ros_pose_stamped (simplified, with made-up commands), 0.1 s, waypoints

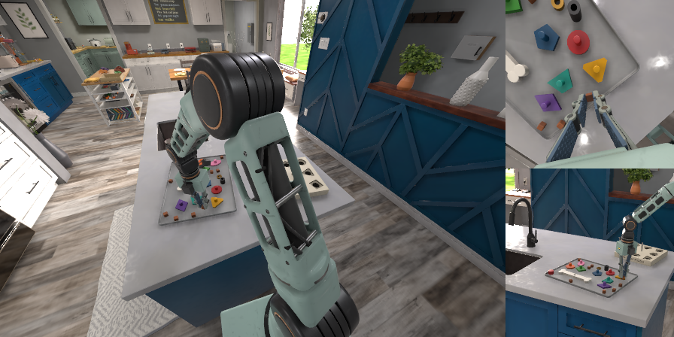R 477 196 61, 6 -3 -100, -46 -89 0, 16. Base. Head -16 41. Camera 1 113 629, 73 -20 -65, -27 -96 0
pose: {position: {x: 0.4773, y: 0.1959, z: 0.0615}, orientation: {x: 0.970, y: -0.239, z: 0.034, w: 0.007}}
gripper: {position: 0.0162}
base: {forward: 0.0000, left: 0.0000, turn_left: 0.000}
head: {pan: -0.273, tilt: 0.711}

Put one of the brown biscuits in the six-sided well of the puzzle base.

pose: {position: {x: 0.4766, y: 0.1340, z: 0.0903}, orientation: {x: 0.969, y: -0.243, z: 0.034, w: 0.006}}
gripper: {position: 0.0145}
base: {forward: 0.0001, left: 0.0004, turn_left: 0.000}
head: {pan: -0.269, tilt: 0.713}
